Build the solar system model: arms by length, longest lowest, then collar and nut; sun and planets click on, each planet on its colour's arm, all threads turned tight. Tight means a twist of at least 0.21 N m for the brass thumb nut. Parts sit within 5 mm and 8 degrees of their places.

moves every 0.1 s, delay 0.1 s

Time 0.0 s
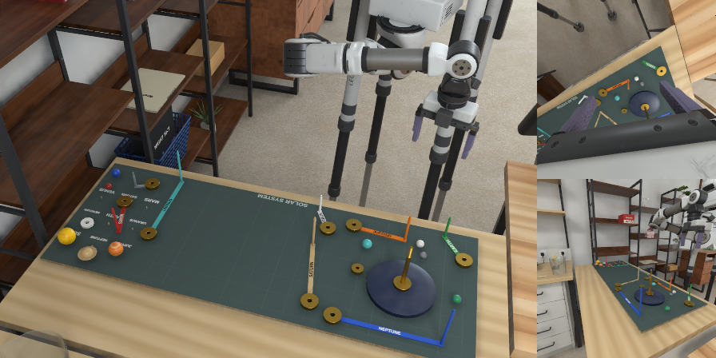C542 R603705506500600500584500446110e520664541

hold
B501499501
B503495503
B505489506
B508484509
B511479511
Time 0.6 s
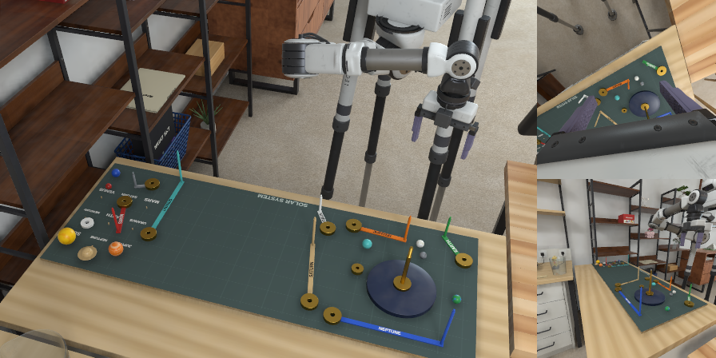C542 R602705506500600500585500447110e519664540

B514474514
B516470517
B518466519
B520463520
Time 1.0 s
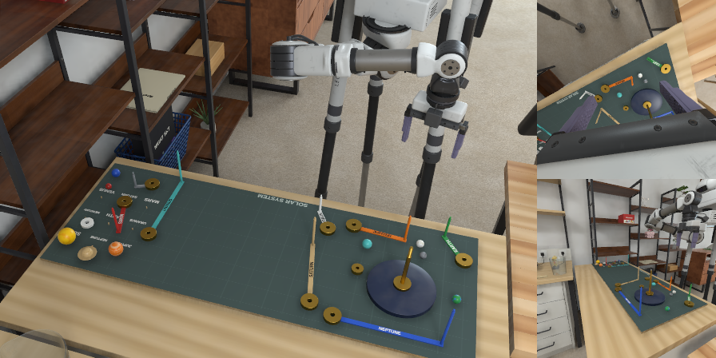C542 R595705506500600500587500450110e512664537

B522461522
B523459524
B523457524
B523456524
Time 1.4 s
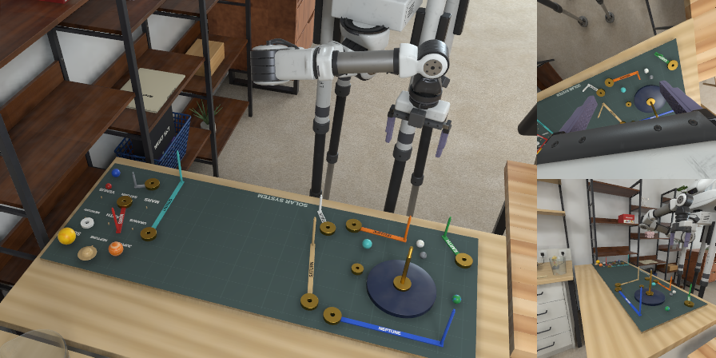C542 R586705506500600500590500456110e500664531

B524456525
B524457525
B523458524
B522460522
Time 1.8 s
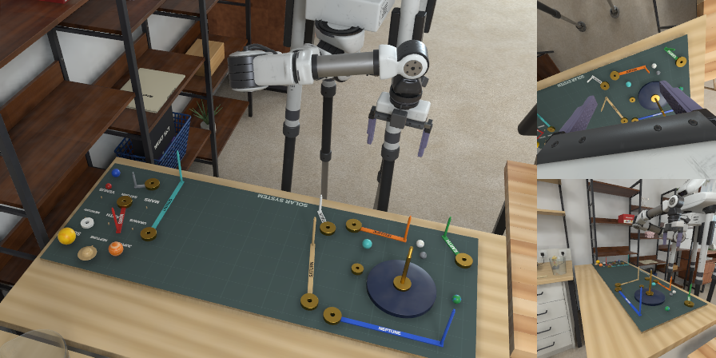C542 R575705505500600500593500462110e488664524

B520462521
B519465519
B517469518
B515473515
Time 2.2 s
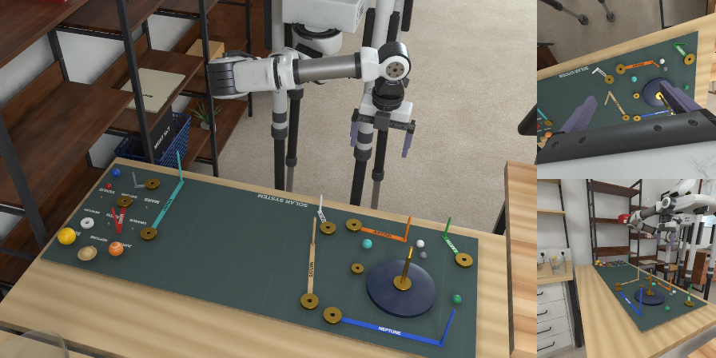C542 R564705504500600500595500469110e475664516

B512477513
B509482510
B506488507
B504493504
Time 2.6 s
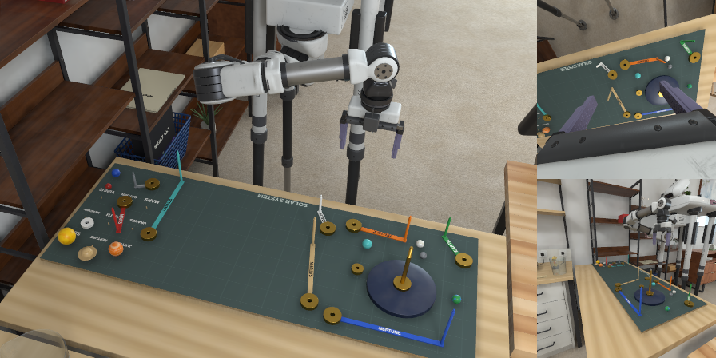C542 R559705503500600500596500472110e471664513

hold
hold
hold
hold
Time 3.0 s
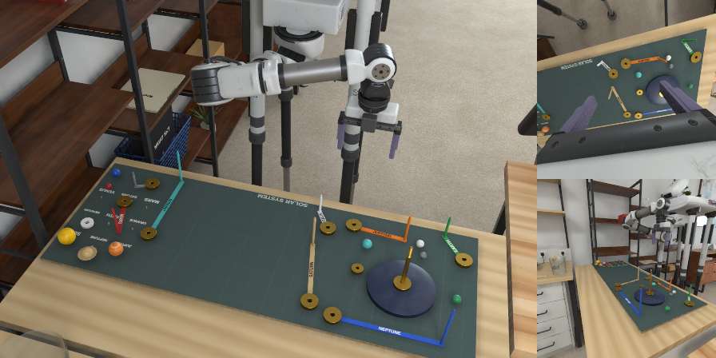C542 R558705503500600500596500473110e470664512

hold
R500498500500501500500
R500495499500502500460
R499493496500507500460
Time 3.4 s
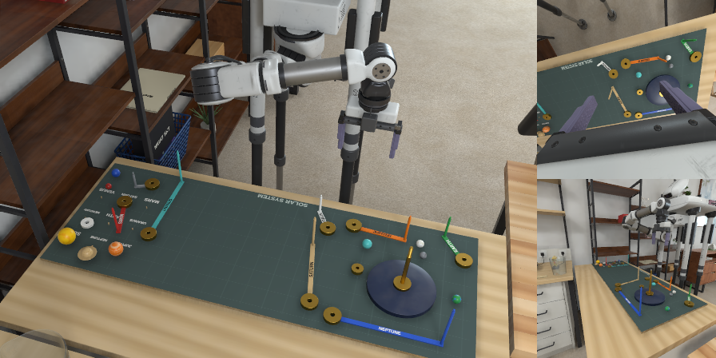C542 R559704503500600500596500472110e470664512

R499494493500513500460
R498498488500522500500
R498502484500530500460
R497507480500537500460
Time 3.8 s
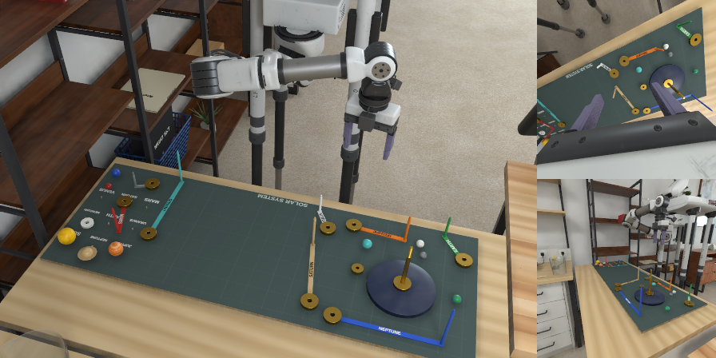C542 R558703499500600500586500450077e470661513

R497511478500541500460
R496514477500543500470e500497502
R496515477500543500500e500508496
R496516477500542500500e500508496
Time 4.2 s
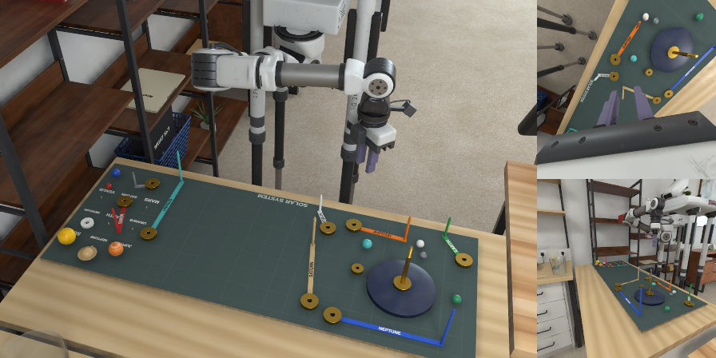C542 R557708490500600501543501410025e470657515

R496517477500542500500
R496518477499542500500e502508495
R497518477499543500500e501513493
R497519478500542500500e502509494
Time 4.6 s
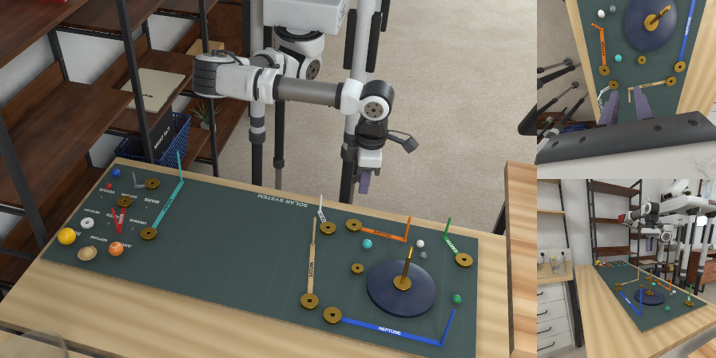C542 R555715480500600500484500401025e470660513

R497519477500542500500
R497519478499542500500
R496519478499542500500
R496519477500542500500
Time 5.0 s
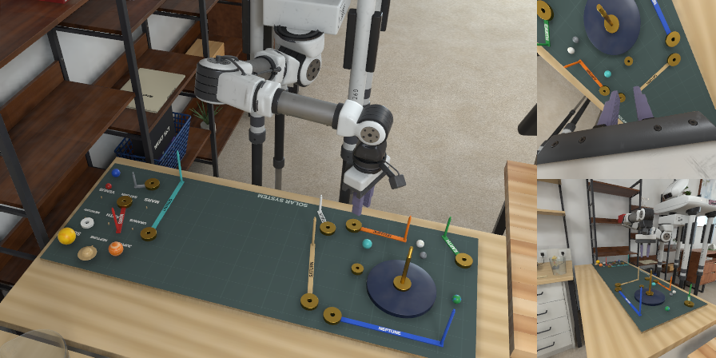C542 R554723471500600500430500429025e472662511

R496519477500542500500
R497520477500542500500
R497520478500542500500
R497521478500542500500
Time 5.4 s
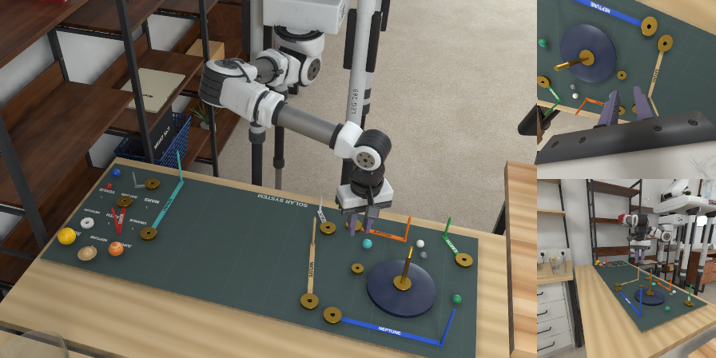C542 R552732460500600501401500489025e476663508

R496521478499542500500
R496521478499542500500
R496520477500542500500
R497521477500542500500
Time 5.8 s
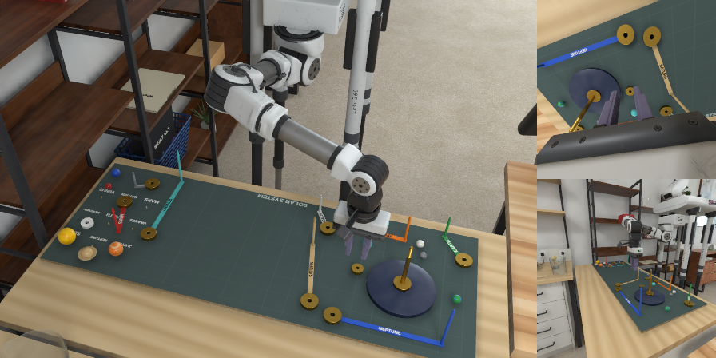C542 R551740452500600500409500541025e478664506

R497521477500542500500
R497521478500542500500
R497521478500542500500
R497522478500542500500
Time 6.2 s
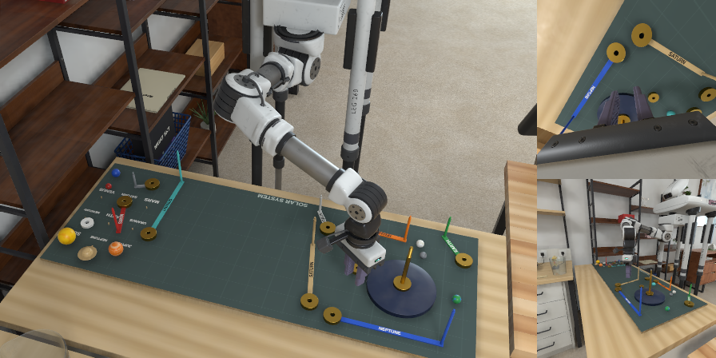C542 R550749442500600500449500586025e484668503

R497522478500541500500e512514492
R496520480500538500500e511515492
R497517482499533500500
R498513486499525500500
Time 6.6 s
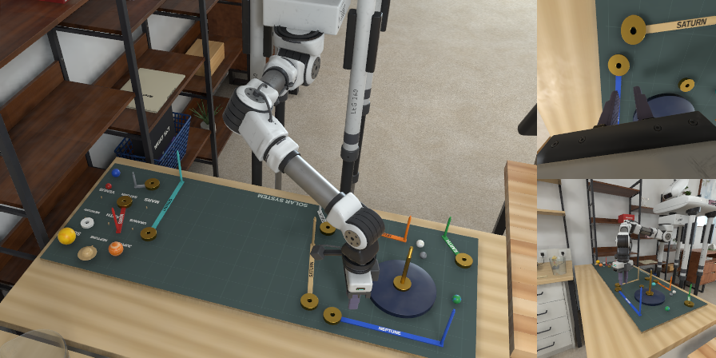C542 R548758434500600501504499600025e489674499

R499509490500518500500e509502497
R499506494500511500500e507499498
R500503497500506500500
hold
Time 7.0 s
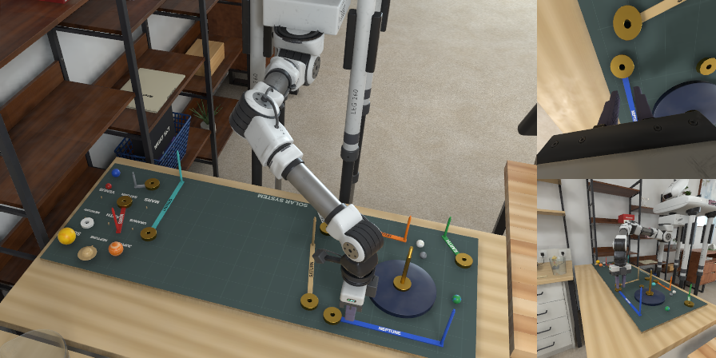C542 R548762430500600500527500596025e493675497

hold
hold
R500504500
R501509501499500501500
R501514501
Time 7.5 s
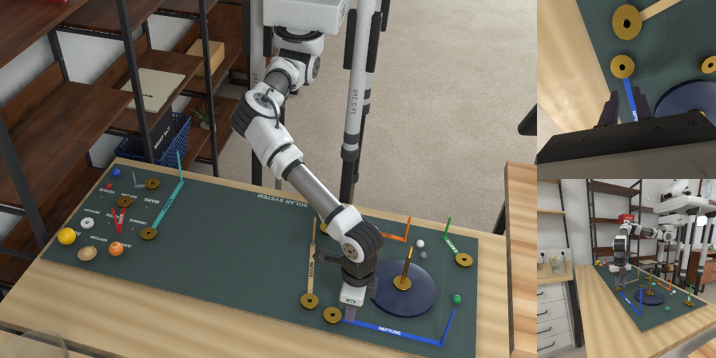C542 R548762430500600500528500596025e493676497

R501515501
R500514500
R500511500
R500508500
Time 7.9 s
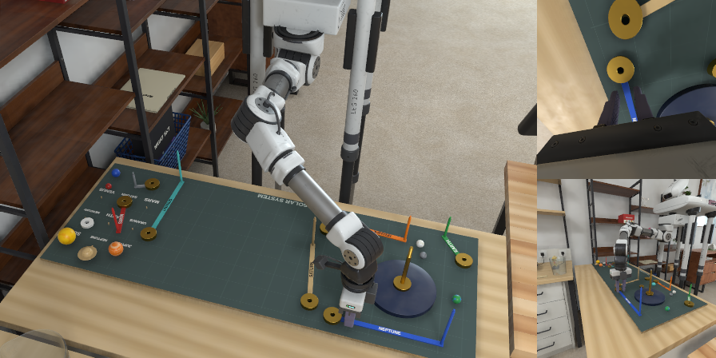C542 R548768430499600499528501596025e494678496

R500506500
hold
hold
R500500500500499500475
